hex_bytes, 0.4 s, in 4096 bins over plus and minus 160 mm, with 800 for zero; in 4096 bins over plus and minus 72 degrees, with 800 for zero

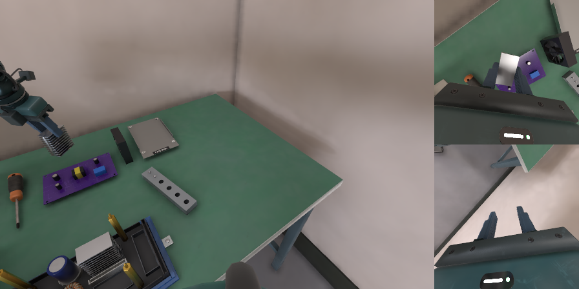R 438 229 149, 5 91 41, -12 -40 91, 43. L -487 357 474, 5 97 24, 99 -1 -16, 34. Base. Head 6 41. Camera 1299, 0 65 76, 100 0 0

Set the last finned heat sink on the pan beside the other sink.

8008008008008008009AC528BCA5527617F4A6CFFB800800800800800
